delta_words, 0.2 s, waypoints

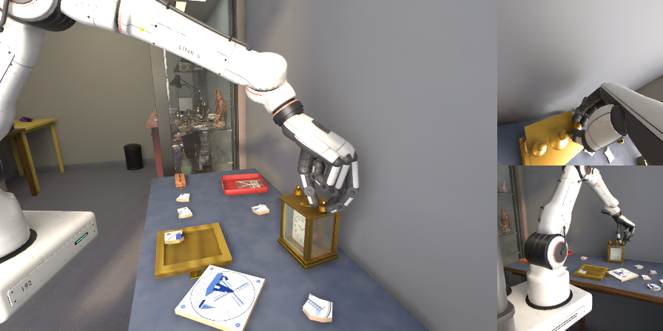R 162 242 515, 0 100 0, 89 0 -45, 14, tips 21 48 177, 34 82 178, 9 84 179, -15 61 79, -31 60 72. Base. Camera 398, 0 30 96, 100 1 0

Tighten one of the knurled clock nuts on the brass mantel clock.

R up 1 close 14t500502500i500499500m500498500r500501500l501500500
